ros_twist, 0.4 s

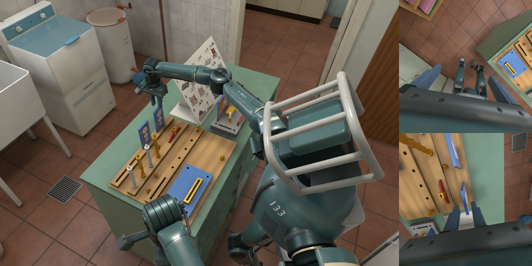R 484 -615 192, 0 0 -100, 86 -51 0, 27. L 391 145 400, 0 0 -100, 0 -100 0, 110. Base. Camera 331 391 1108, -3 -66 -75, -100 5 -1

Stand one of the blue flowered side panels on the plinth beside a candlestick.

right_twist: {linear: {x: -0.001, y: 0.001, z: -0.008}, angular: {x: 0.00, y: 0.00, z: 0.00}}
right_gripper: {position: 0.027}
left_twist: {linear: {x: 0.000, y: 0.000, z: 0.000}, angular: {x: 0.00, y: 0.00, z: 0.00}}
left_gripper: {position: 0.110}
cmd_vel: {linear: {x: 0.000, y: 0.000}, angular: {z: 0.000}}
